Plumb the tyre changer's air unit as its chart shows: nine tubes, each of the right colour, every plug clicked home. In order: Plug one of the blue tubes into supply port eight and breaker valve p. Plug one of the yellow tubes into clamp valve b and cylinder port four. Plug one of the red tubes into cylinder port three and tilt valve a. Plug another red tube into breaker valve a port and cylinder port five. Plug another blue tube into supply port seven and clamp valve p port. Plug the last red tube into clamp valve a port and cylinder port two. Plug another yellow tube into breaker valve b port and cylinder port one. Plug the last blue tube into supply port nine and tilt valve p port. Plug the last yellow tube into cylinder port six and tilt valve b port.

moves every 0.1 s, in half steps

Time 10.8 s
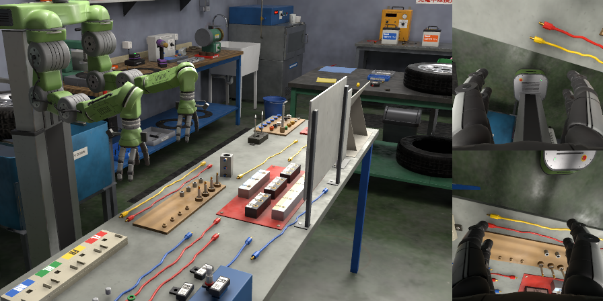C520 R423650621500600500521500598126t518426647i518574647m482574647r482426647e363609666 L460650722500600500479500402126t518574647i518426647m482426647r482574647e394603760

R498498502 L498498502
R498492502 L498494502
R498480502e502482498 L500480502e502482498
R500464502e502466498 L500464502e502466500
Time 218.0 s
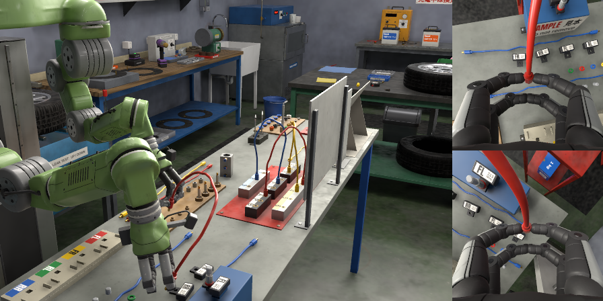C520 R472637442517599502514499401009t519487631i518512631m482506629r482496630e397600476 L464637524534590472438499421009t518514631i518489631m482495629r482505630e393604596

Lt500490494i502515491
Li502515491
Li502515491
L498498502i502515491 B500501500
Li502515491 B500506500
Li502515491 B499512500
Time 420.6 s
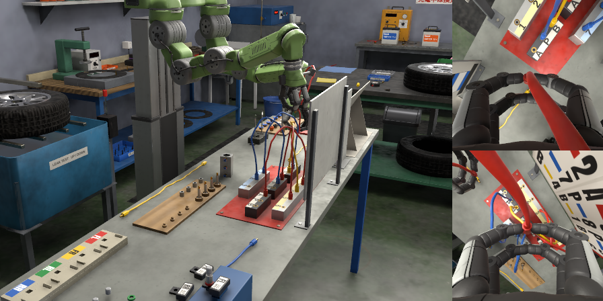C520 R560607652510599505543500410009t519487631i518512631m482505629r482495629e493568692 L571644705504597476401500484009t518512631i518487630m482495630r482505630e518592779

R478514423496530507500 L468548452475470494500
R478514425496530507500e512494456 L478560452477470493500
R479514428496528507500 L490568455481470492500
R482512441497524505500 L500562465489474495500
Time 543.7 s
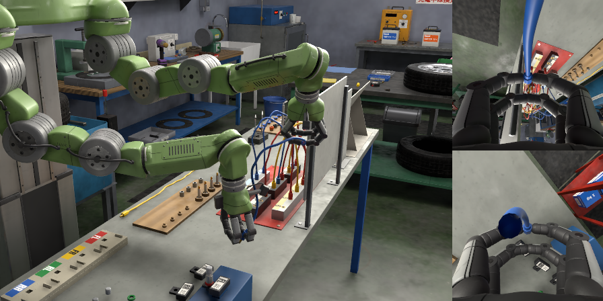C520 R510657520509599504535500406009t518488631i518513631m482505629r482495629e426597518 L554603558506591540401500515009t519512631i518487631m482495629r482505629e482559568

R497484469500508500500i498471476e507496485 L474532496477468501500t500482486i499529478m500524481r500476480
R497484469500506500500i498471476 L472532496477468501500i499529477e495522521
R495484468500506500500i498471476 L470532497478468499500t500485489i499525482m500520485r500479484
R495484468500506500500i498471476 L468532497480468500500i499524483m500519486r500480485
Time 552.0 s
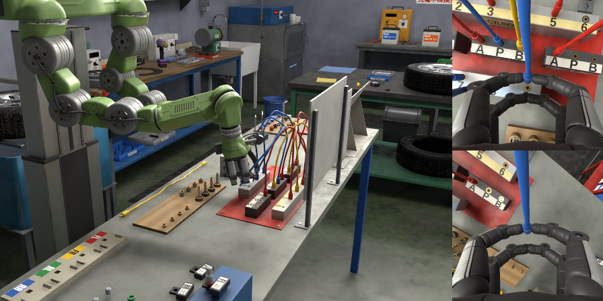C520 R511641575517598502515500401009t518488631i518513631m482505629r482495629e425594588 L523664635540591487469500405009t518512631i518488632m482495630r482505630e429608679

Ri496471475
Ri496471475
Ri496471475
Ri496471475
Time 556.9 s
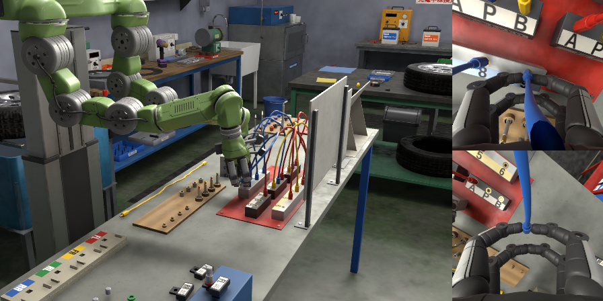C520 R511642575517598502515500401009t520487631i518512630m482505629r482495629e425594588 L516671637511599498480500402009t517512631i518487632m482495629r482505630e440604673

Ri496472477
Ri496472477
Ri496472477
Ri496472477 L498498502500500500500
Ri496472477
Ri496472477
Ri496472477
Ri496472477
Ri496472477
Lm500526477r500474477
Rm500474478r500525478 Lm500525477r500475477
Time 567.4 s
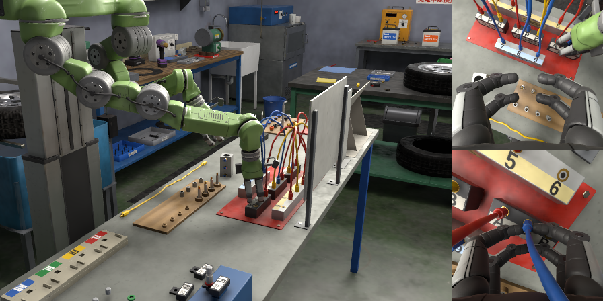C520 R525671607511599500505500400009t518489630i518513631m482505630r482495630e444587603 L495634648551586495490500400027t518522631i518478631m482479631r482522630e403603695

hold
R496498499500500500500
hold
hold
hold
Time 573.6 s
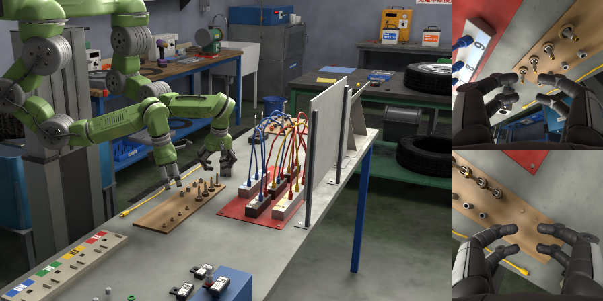C520 R459656600522597503516500401028t518479631i518522631m482522630r482478630e369610599 L492656642493595530403500476027t518522631i518478631m482479631r482522630e435598670

R466494488500490498500 L493502523524532503500
R463494490500490500500 L492500525524530501500
R463496490500490500500 L492498529525530499500
R466496488500490498500 L491498533525530499500
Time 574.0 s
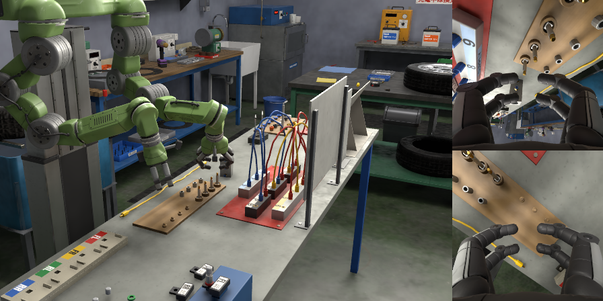C520 R451655597523597505524500403028t518479631i518522631m482522630r482478630e361610599 L490656649501587549400500502027t518522631i518478631m482479631r482522630e432601670

R466496488500492498500 L491496533525530497500
R465496490500490498500 L490496537526530495500
R465494490502490498500 L490496537526530495500
R465494490502490498500 L490496537526528494500
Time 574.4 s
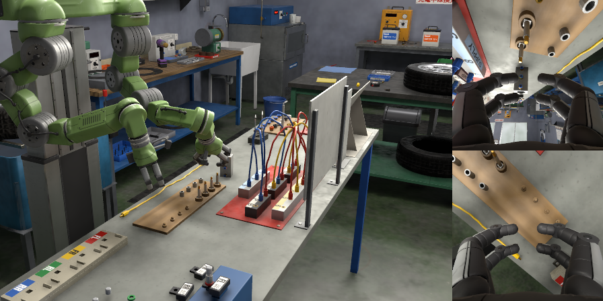C520 R444654594525597508531500405028t518479631i518522631m482522630r482478630e354609601 L489655656516577562403500525027t518522631i518478631m482479631r482522630e426605673

R465496490500490498500 L488496534525528491500
R465496490500490498500 L488496534525530489500e461520536
R467496491500492498500 L489496532523526491500
R475496494500494500500 L490496526516520493500
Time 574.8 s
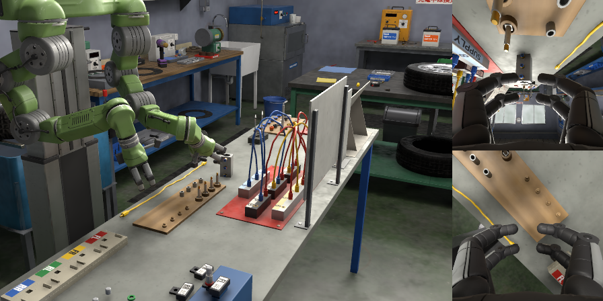C520 R437653592526596511538500407028t518479631i518522631m482522630r482478630e348608604 L488654663534564569410500544027t518522631i518478631m482479631r482522630e419610680

R484498497500496500500 L494498517510514494500
R494500499
hold
hold
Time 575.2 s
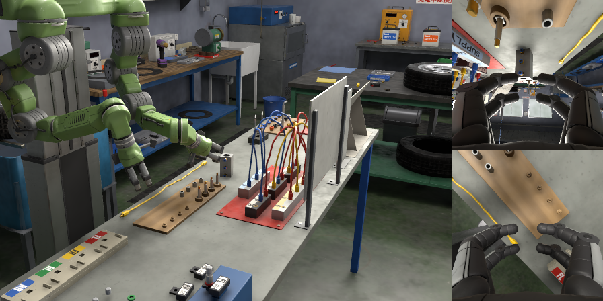C520 R435653592526596511539500408028t518479631i518522631m482522630r482478630e346608605 L487654666540560570413500550027t518522631i518478631m482479631r482522630e416611683

hold
hold
hold
hold
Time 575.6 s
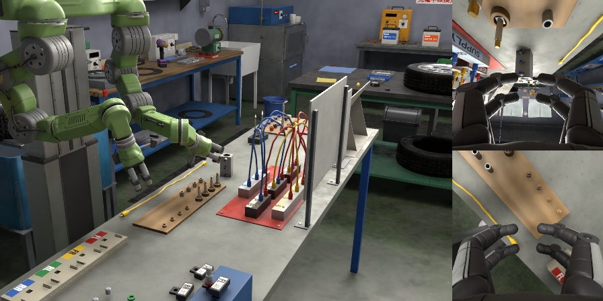C520 R435653591526596511539500408028t518479631i518522631m482522630r482478630e346608605 L487654665540560570413500549027t518522631i518478631m482479631r482522630e416611683

R500500502
hold
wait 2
B497502500
B490508500
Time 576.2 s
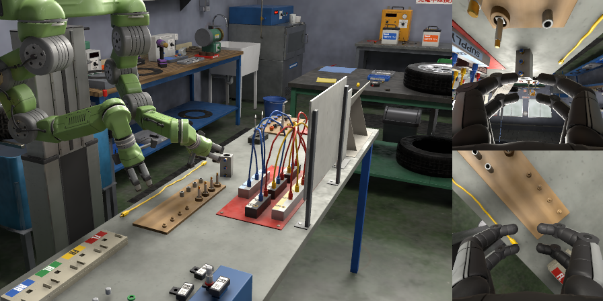C520 R435653592525596511539500408028t518479631i518522631m482522630r482478630e346608605 L487654666540560570413500549027t518522631i518478631m482479631r482522630e416611684

B479517500
B468525500
B459532500
B453536500
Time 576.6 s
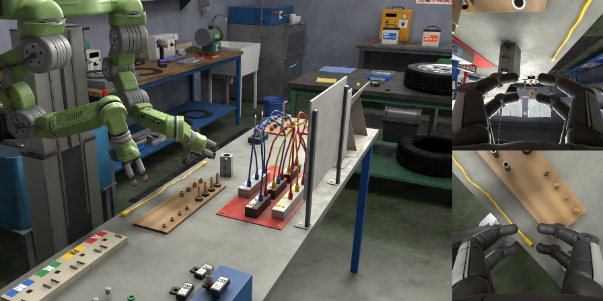C520 R429653605525596511539501408028t518479631i518522631m482522630r482478630e339607619 L480654679540559570413500549027t518522631i518478631m482479631r482522630e409611698

B451538500
B453536500
B458533500
B465527500
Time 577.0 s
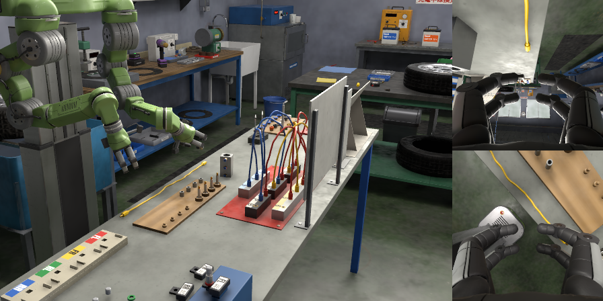C520 R417652630526596511539500408028t518479631i518522631m482522630r482478630e329608642 L469654704540560569413501549027t518522631i518478631m482479631r482522630e398611721

B474520500
B485512500
hold
hold
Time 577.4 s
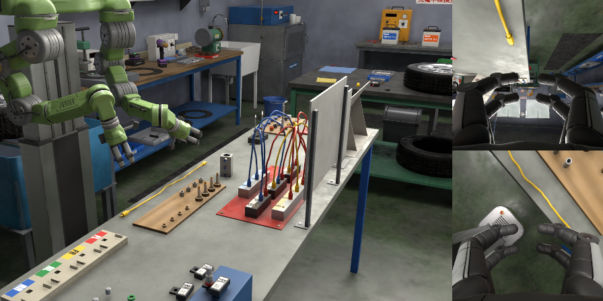C520 R413652639526596511539500408028t518479631i518522631m482522630r482478630e325608651 L465654712540560569413501550027t518522631i518478631m482479631r482522630e394611729

hold
hold
hold
hold
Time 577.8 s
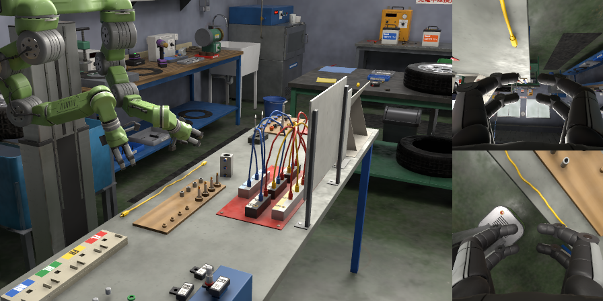C520 R414653637525596511539500408028t518479631i518522631m482522630r482478630e325608650 L466654710540560570413500549027t518522631i518478631m482479631r482522630e394611729

hold
hold
hold
hold
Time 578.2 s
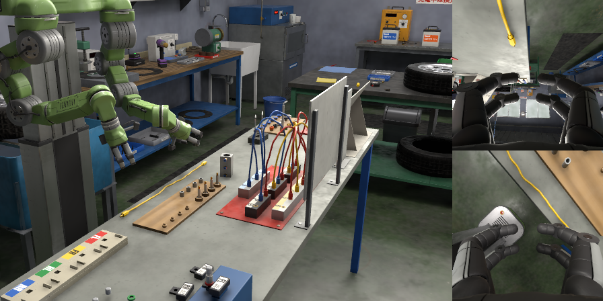C520 R413653637526596511539500408028t518479631i518522631m482522630r482478630e325608651 L465654711540560570413500549027t518522631i518478631m482479631r482522630e394611729

L512510503500498500500
L525524508500494500500
L541538511498490502500
L551546511498488502500
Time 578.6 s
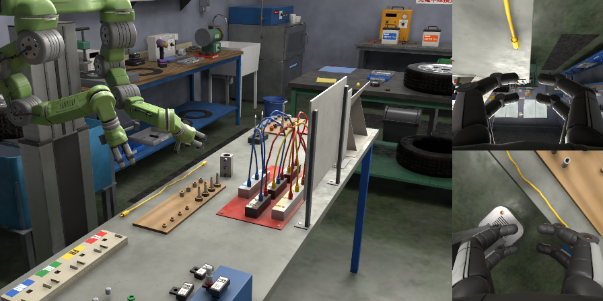C520 R413653637526596511539500408028t518479631i518522631m482522630r482478630e325608651 L469657712537560571412500547027t518522631i518478631m482479631r482522630e397613726

L547542510496490501500
L535530508496492501500
L518514504
hold
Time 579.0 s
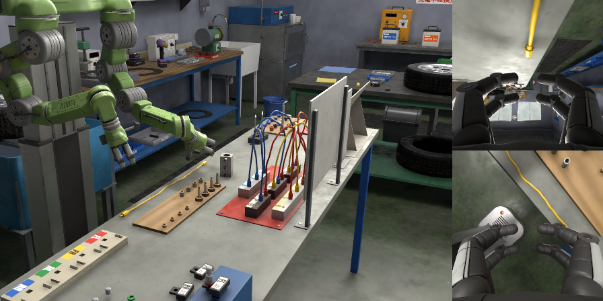C520 R414653637525596511539500408028t518479631i518522631m482522630r482478630e325608651 L478665714531561573408499539027t518522631i518478631m482479631r482522630e403614721

hold
hold
L499524506500506498500
L502548511500510498500
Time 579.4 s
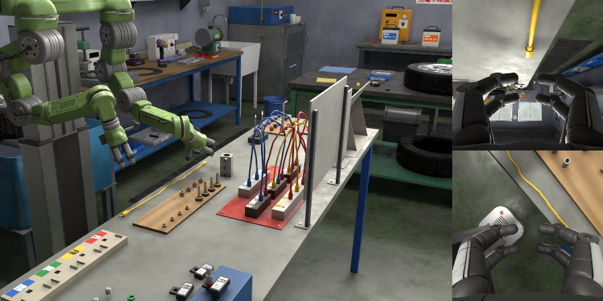C520 R413653637526596511539500408028t518479631i518522631m482522630r482478630e325608651 L478667715533561572409500541027t518522631i518478631m482479631r482522630e403615722

L502556511500508500500
L501548504
L498532502
L498516502
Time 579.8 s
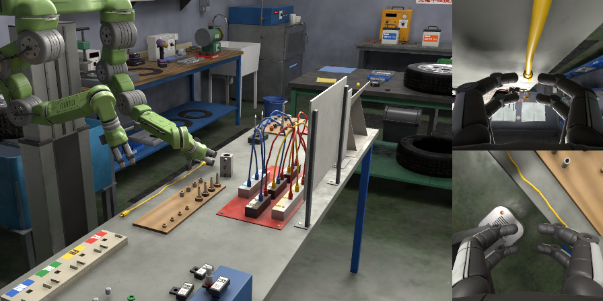C520 R414653637526596511539500408028t518479631i518522631m482522630r482478630e325608651 L478677716535561571410500544027t518522631i518478631m482479631r482522630e403618722

hold
hold
Lt500497500i500503500m500503500r500498500
Lt500495500i500505500m500505500r500495500
